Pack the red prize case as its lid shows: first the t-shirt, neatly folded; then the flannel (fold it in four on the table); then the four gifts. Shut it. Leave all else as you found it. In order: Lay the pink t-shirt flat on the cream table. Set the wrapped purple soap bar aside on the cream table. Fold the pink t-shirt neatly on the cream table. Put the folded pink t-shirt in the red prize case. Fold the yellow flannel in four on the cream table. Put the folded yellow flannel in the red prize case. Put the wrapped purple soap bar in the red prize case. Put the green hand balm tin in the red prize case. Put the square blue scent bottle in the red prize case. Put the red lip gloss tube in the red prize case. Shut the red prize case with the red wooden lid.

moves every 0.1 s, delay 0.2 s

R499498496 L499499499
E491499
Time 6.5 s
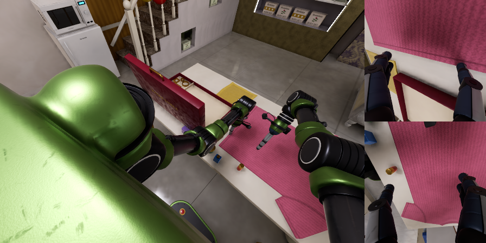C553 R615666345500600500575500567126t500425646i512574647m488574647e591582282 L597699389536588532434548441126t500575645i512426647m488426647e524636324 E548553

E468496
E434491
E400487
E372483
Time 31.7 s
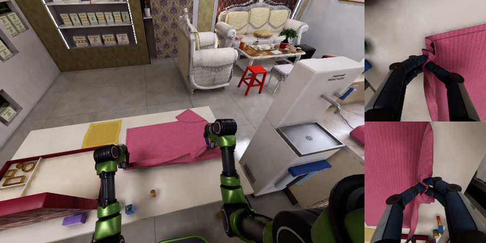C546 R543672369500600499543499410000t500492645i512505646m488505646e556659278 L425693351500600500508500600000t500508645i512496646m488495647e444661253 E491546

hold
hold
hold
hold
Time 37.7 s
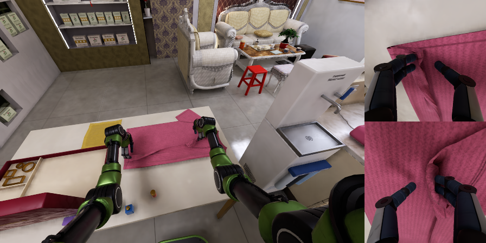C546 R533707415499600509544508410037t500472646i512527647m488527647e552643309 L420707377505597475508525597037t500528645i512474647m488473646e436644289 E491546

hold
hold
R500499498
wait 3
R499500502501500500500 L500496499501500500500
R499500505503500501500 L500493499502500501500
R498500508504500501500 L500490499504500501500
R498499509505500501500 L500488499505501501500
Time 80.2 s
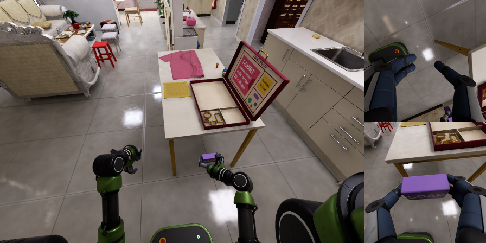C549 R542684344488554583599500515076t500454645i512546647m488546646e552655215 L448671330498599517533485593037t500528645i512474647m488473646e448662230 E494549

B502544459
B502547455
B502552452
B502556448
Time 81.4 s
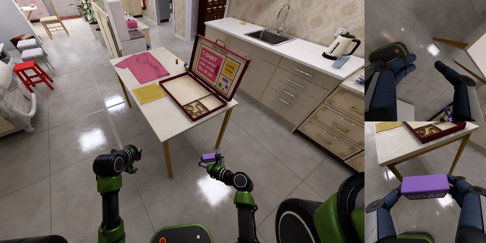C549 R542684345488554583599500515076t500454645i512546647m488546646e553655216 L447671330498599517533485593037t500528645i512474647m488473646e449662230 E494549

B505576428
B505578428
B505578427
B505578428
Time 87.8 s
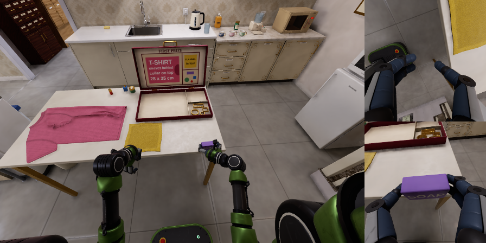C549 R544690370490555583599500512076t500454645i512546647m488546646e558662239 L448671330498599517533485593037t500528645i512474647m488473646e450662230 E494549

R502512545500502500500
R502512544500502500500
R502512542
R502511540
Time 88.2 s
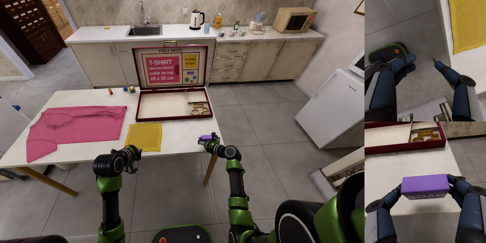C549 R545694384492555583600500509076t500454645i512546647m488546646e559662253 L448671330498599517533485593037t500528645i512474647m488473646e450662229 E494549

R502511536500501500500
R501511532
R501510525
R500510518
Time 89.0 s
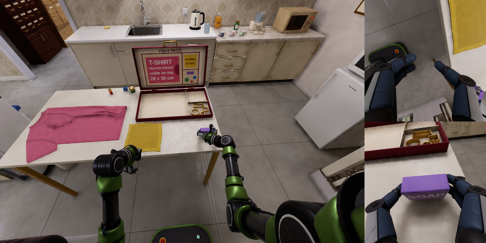C549 R546701404494555584600500508076t500454645i512546647m488546646e561659273 L448671330498599517533485593037t500528645i512474647m488473646e450662229 E494549

R500507504
R500507503
R500506502
R500506501
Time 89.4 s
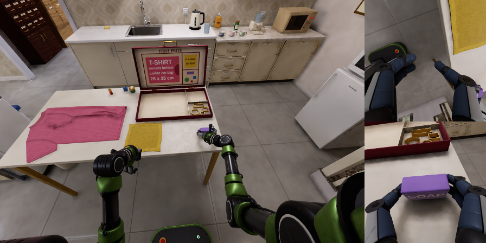C549 R546704406494555583600500508076t500454645i512546647m488546646e561658276 L448671330498599517533485593037t500528645i512474647m488473646e450662229 E494549

hold
hold
hold
hold
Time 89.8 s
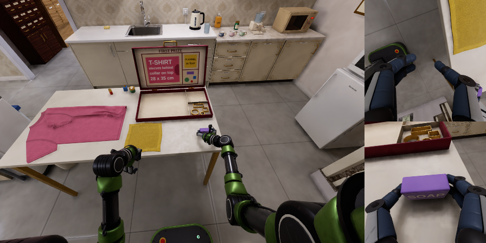C549 R546706407494555584600500508076t500454645i512546647m488546646e561658277 L448671330498599517533485593037t500528645i512474647m488473646e450662229 E494549

R500500499t500507501i500494500m500494500
Rt500502500i500498500m500498500
Rt500499500i500501500m500501500
Rt500498500i500502500m500502500
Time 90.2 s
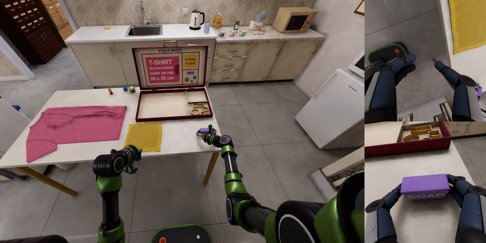C549 R546706407494555584600500508078t500452645i512547647m488547646e561658277 L448671330498599517533485593037t500528645i512474647m488473646e450662229 E494549

Rt500497500i500504500m500504500
Rt500496500i500505500m500505500
Rt500488500i500512500m500512500
Rt500488500i500511500m500511500
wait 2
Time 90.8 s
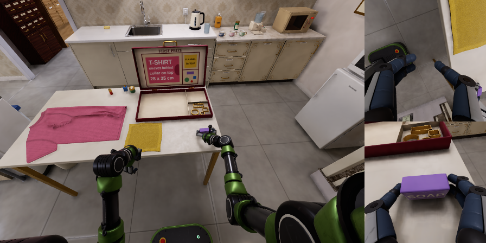C549 R546707407494555583600500508094t500444645i512555647m488555647e561658277 L448671330498599517533485593037t500528645i512474647m488473646e450662229 E494549

hold
hold
R500489491
R501480482
R501473474
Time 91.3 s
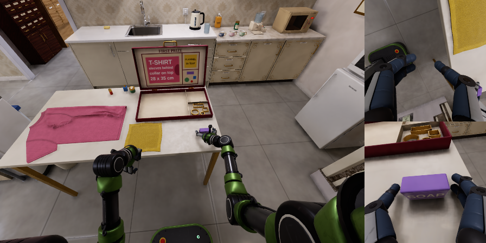C549 R546707407494555583600500508105t500438645i512560647m488560647e561658277 L448671330498599517533485593037t500528645i512474647m488473646e450662229 E494549

R502472469500501500500
R502475472498504502500
R502480476495507504500
R501483481493509506500
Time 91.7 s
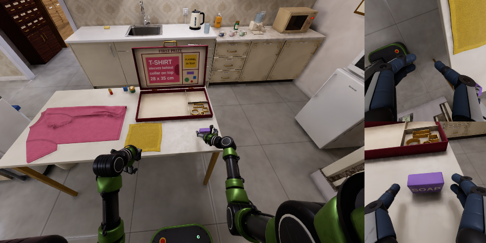C549 R547699400494555583600500507105t500438645i512560647m488560647e561660270 L448671330498599517533485593037t500528645i512474647m488473646e450662229 E494549

R501485483492510506500
R501489487494508505500
hold
hold
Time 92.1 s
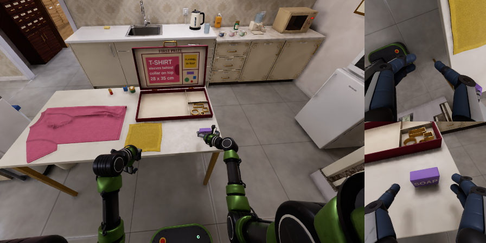C549 R547694393499561579600506497105t500438645i512560647m488560647e560661262 L448671330498599517533485593037t500528645i512474647m488473646e450662229 E494549

R500499498499501500500
hold
hold
hold
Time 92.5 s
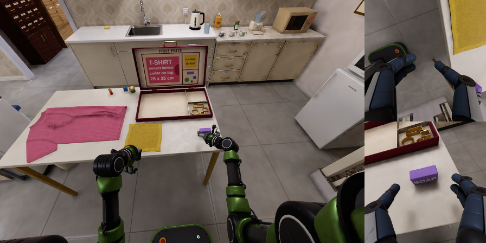C549 R547694393500562578600507495105t500438645i512560647m488560647e560661262 L448671330498599517533485593037t500528645i512474647m488473646e450662229 E494549

R500494493498503502500t500505500i500496500m500496500
R501490487495507504500t500512500i500488500m500488500
R502486481492510506500t500512500m500488500
R503484478491511507500t500512500i500488500m500488500
R503483477491512507500t500512500i500488500m500488500
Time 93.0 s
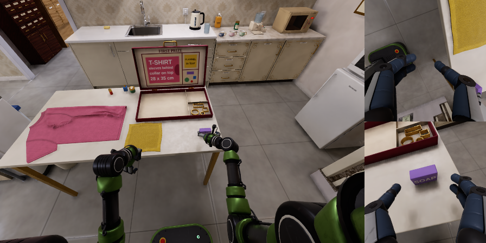C549 R548692391501564576599509491092t500445645i512554647m488554647e560662259 L448671330498599517533485593037t500528645i512474647m488473646e450662229 E494549

R503483476491512507500t500512500i500488500m500488500
R503483476490512507500t500512500i500488500m500488500
R504484475490512507500t500512500i500488500m500488500
R504485475490512507500t500512500i500488500m500488500
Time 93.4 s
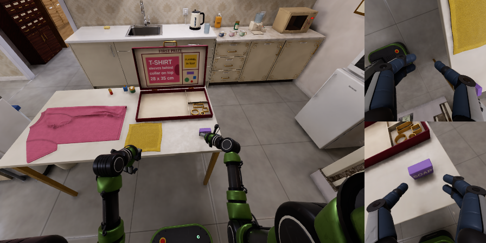C549 R548688385505571570597514479067t500457645i512542647m488541647e559662256 L448671330498599517533485593037t500528645i512474647m488473646e450662229 E494549

R504486475491512506500t500512500i500488500m500488500
R504488475491512506500m500492500
R504489475491512507500t500508498i500494499m500494499
R504490477490512507500t500503500i500497500m500497500
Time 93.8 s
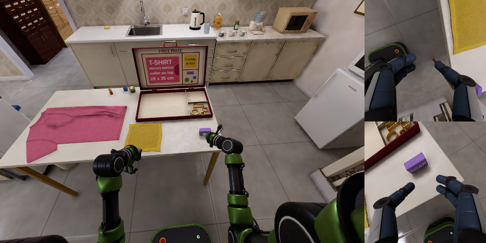C549 R550684377508578562592518466040t500471646i512528647m488528647e559662252 L448671330498599517533485593037t500528645i512474647m488473646e450662229 E494549

R504491477490512507500t500506499i500495499m500495499
R504492478490512507500t500514495i500488496m500488496
R505493477490512507500t500501500i500498500m500498500
R505493478491512507500t500508498i500493499m500493499
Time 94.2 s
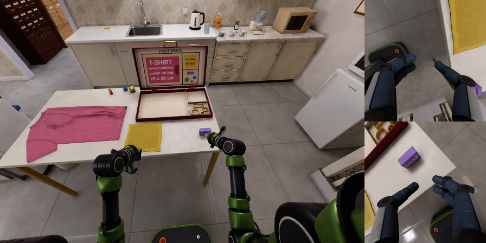C549 R551681370509584553586520453027t500478645i512522646m488522646e559662250 L448671330498599517533485593037t500528645i512474647m488473646e450662230 E494549

R505493478491512506500t500493503i500504502m500504502
R505493478491512506500
R506494478490512507500
R506494477490512507500
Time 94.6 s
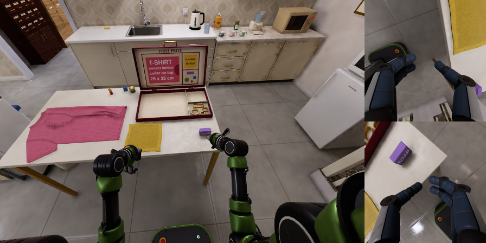C549 R552679363508590543578521441013t500486643i512516645m488516645e559662248 L448671330498599517533485593037t500528645i512474647m488473646e450662230 E494549

R506495477490512507500
R506495477490512507500
R506495478490512507500
R507496478490512507500
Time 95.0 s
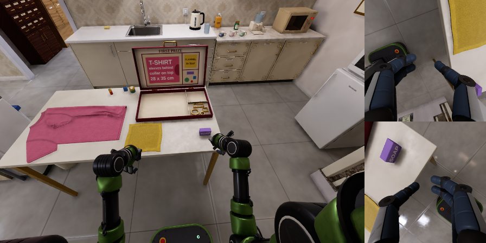C549 R554678357507594533568520430023t500479645i512519646m488519646e559662246 L448671330498599517533485593037t500528645i512474647m488473646e450662230 E494549

R507496478491512506500
R507497478491512506500
R506497478491511506500
R505498484493508505500
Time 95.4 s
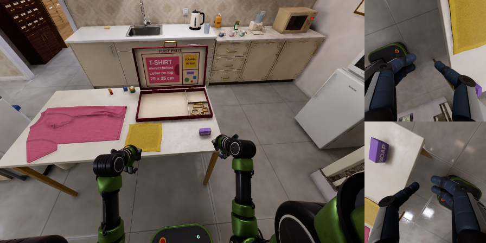C549 R556677349503598521556516419023t500479645i512519646m488519646e559662245 L448671330498599517533485593037t500528645i512474647m488473646e450662230 E494549

R503499490
hold
hold
hold
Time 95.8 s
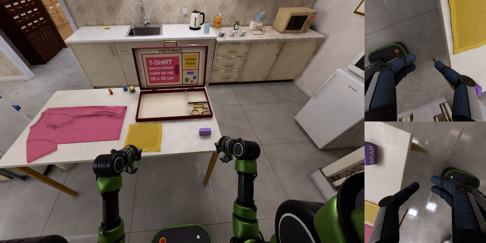C549 R557676345499599515549513414023t500479645i512519646m488519646e558662244 L448671330498599517533485593037t500528645i512474647m488473646e450662230 E494549

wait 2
B500501500
B502505500
B504510500
B507517499
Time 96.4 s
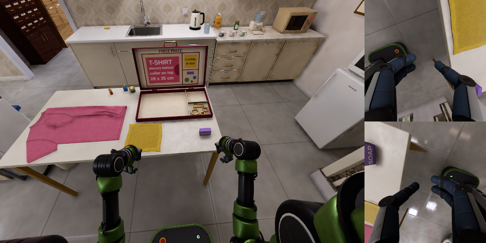C549 R557676344499599514548513413023t500479645i512519646m488519646e558662244 L448671330498599517533485593037t500528645i512474647m488473646e450662230 E494549

B509523499
R497499499 B511529499
B512534500
B514540499
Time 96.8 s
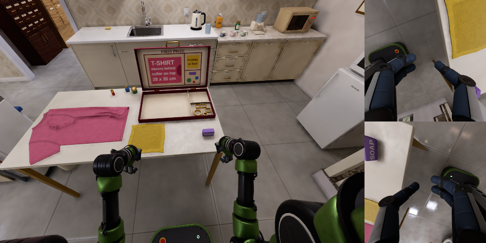C549 R557676345499599514548513413023t500479645i512519646m488519646e559662244 L447671330498599517533485593037t500528645i512474647m488473646e451662229 E494549

B516545499
B519549499
B520553499
B522557499
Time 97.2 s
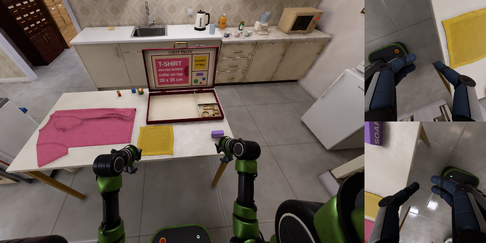C549 R557676344499599514548513413023t500479645i512519646m488519646e560662244 L447671330498599517533485593037t500528645i512474647m488473646e452662229 E494549

B522561498
B524564499
B525567498
B526569499
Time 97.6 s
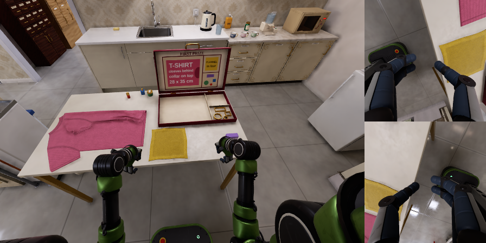C549 R557676344499599514548513413023t500479645i512519646m488519646e558662244 L448671330498599517533485593037t500528645i512474647m488473646e449662230 E494549

B526571498
B527572499
B527573498
B527573498
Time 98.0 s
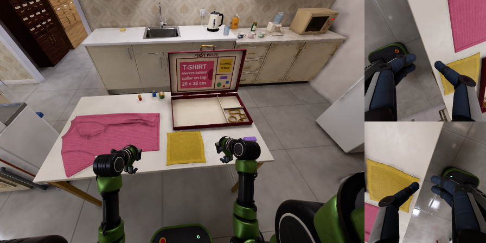C549 R557676344499599514548513413023t500479645i512519646m488519646e562662243 L448671330498599517533485593037t500528645i512474647m488473646e454662229 E494549

B527573498
B528573499
B527572499
B526570498
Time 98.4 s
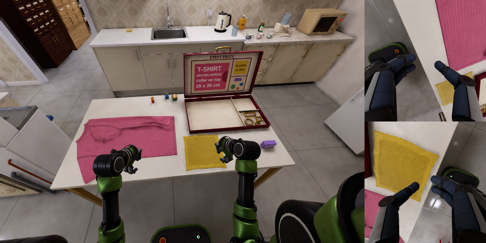C549 R557676344499599514548513413023t500479645i512519646m488519646e562662243 L448671330498599517533485593037t500528645i512474647m488473646e454662229 E494549

B525568498
B524565498
B523562499
B522559499
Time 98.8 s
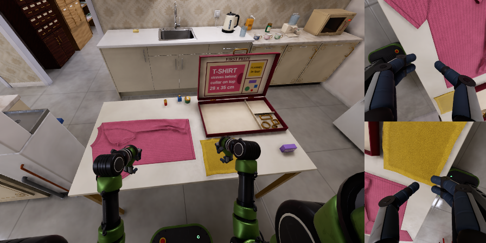C549 R558676344499599514548513413023t500479645i512519646m488519646e562662243 L448671330498599517533485593037t500528645i512474647m488473646e454662228 E494549

B521555499
B519551499
B517546499
B515542499
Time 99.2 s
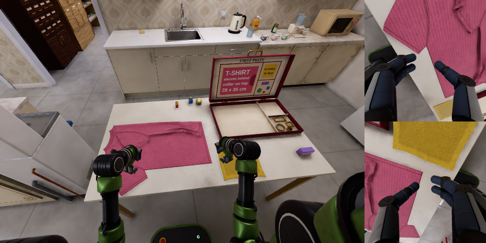C549 R558676344499599514548512413023t500479645i512519646m488519646e562662243 L448671330498599517533485593037t500528645i512474647m488473646e453662229 E494549

B514536499
B512531499
B510525499
B507520500
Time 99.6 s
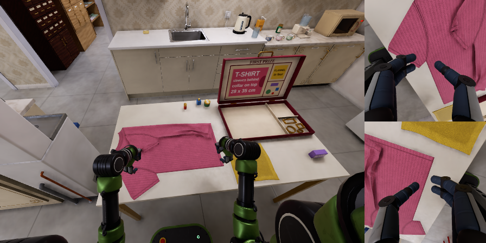C549 R558676344500599514548513413023t500479645i512519646m488519646e561662244 L448671330498599517533485593037t500528645i512474647m488473646e452662229 E494549

B505514500
B502508500
hold
hold
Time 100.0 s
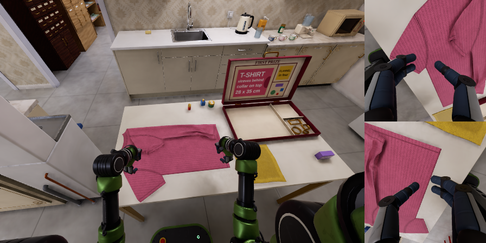C549 R558676344500599514548512413023t500479645i512519646m488519646e560662244 L448671330498599517533485593037t500528645i512474647m488473646e451662229 E494549

hold
hold
hold
hold
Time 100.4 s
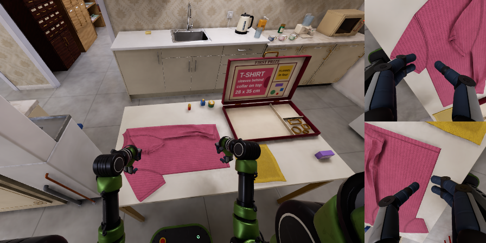C549 R557676344499599514548513413023t500479645i512519646m488519646e558662244 L448671330498599517533485593037t500528645i512474647m488473646e449662230 E494549

hold
hold
hold
hold
hold
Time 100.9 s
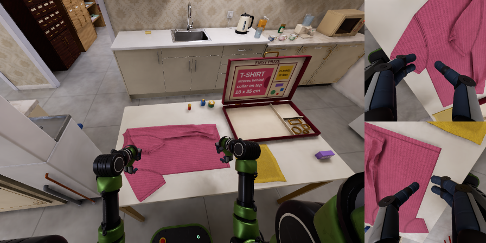C549 R557676344499599514548513413023t500479645i512519646m488519646e559662244 L448671330498599517533485593037t500528645i512474647m488473646e450662230 E494549

R507513501498501500500 L503516487498498499500t500495500i500505500m500505500
R513526503497503500500 L506533475496495499500
R519537504495504500500 L508547464494493499500t500495500i500505500
R521541504495505500500 L509550461493492499500t500499500i500501500m500501500
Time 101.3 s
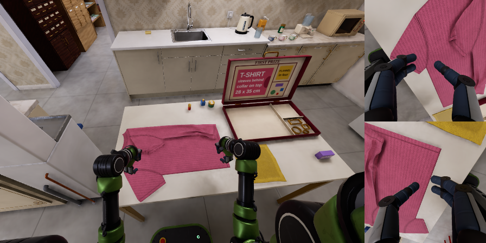C549 R558678344499599513548512413023t500479645i512519646m488519646e558662244 L448673329498599516532485594033t500526645i512475647m488475646e450662229 E494549

R520540505494505500500 L509549462493492499500t500494498i500504499m500504499
R518538505494505500500 L508546465493492498500t500498500i500502500m500503500
R516534505494505500500 L507541469493492498500t500496499i500504499m500503499
R514530504495504499500 L506536474493492498500t500492497i500507498m500506498
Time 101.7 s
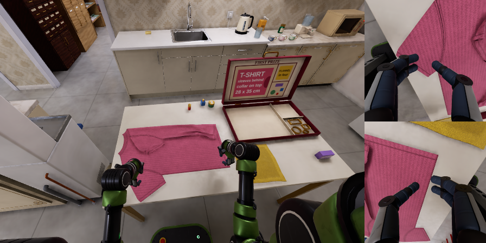C549 R564690346500600507543507410023t500479645i512519646m488519646e558662245 L451688318498600509524492597025t500521645i512479646m488479646e450659215 E494549

R511525503496504499500 L505529479494493499500t500501501i500500501m500500501
R509521501496503499500 L503524483495494499500i500498501m500499501
R507518501 L501519487
R505515500 L501517489
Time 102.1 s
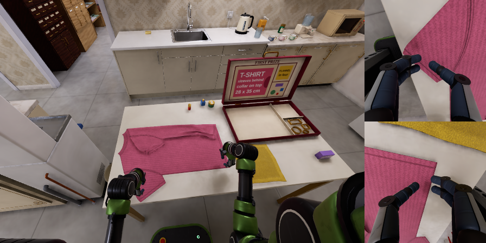C549 R568699347500600502539502408023t500479645i512519646m488519646e558662247 L453699310500600502516498599018t500517644i512483646m488482646e449657207 E494549

R504514500 L501515491t500501500
R504512500 L501513492
R503511500 L501511493
R503509500 L501509494
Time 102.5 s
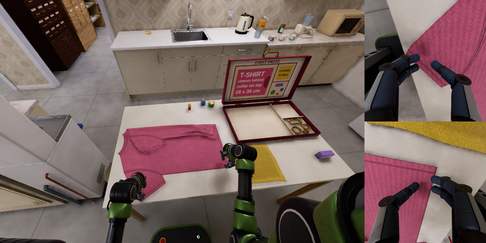C549 R570704348500600500538500408023t500479645i512519646m488519646e559662248 L453705307500600500514500599023t500521646i512481647m488480646e448655203 E494549

R502507500 L501507495
R501505500 L500505496
R501505500 L500505497
R500505499 L500505498
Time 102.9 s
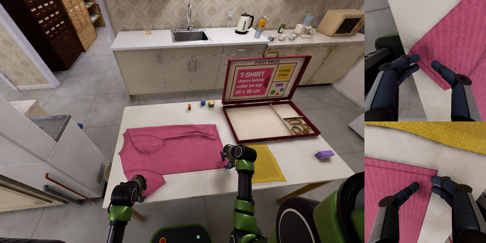C549 R571707348501600500538500408023t500479645i512519646m488519646e559662248 L453707306500600500514500599023t500521646i512481647m488480646e448655202 E494549

R500505499 L500506499
R500505499 L500506499
R500506499 L500506500
R500506499 L500505500
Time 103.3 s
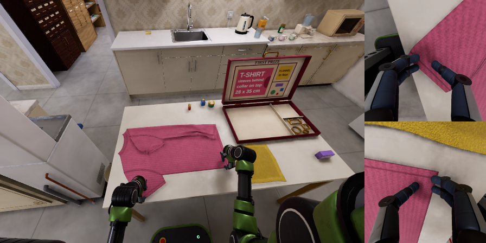C549 R571709348501600500538500408023t500479645i512519646m488519646e559662248 L453709305500600500514500599023t500521646i512481647m488480646e448654202 E494549

L500504499
hold
L500502499
hold
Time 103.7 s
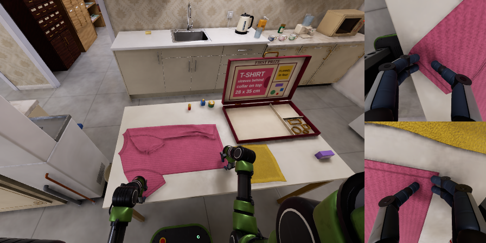C549 R571710348501600500538500408023t500479645i512519646m488519646e559662248 L453710305500600500514500599023t500521645i512481647m488480646e448654202 E494549

Ri500501501
Rt500499501 Li500499500
Rt500503501i500497501m500497501 Lt500496500i500504500m500503500
R499502500t500504500i500495500m500496500 L500502500t500495500i500505500m500504500
R499502501t500505500i500495500 L500502501
R498502503t500506500i500495500m500495500 L500502502t500495500i500505500m500504500
Ri500495500m500495500 L500502503t500495500i500505500m500504500
R498502504t500505500i500495500 L500502503t500495500i500505500
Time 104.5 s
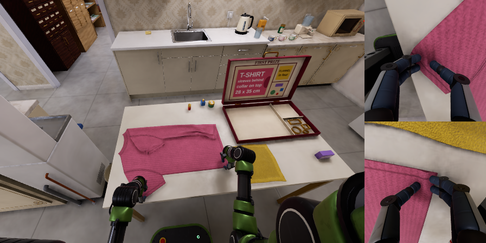C549 R571710348501600500538500408017t500482646i512516647m488517646e559662248 L453710306500600500514500599016t500517645i512484647m488483646e448655202 E494549

Rt500505500i500495500m500495500 L500502503t500495500i500505500m500504501
R499502503t500505500i500495500m500495500 L500502503t500495500i500505500
R499502503t500505500i500496500m500495500 L500502503t500495500i500505500m500504500
R498502503t500506500i500495500m500495500 L500502503t500495500i500505500m500505500
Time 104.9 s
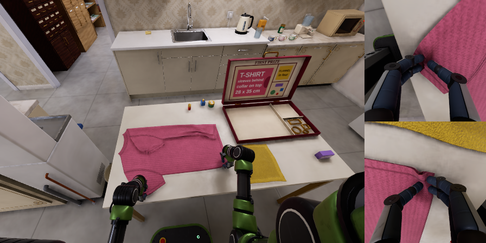C549 R570710350501600500538500408006t500488646i512511646m488512646e559662249 L453710307500600500514500599007t500512645i512489647m488487646e448655203 E494549

R498502503t500506500i500495500m500495500 L500502503t500495500i500505500
R499502502t500506500i500495500m500494500 Lt500495500i500505500m500504500
Rt500501499i500494499m500498499 L500502501t500495500i500505500m500504500
Rt500513493i500490495m500489495 Lt500495500i500505500m500505500
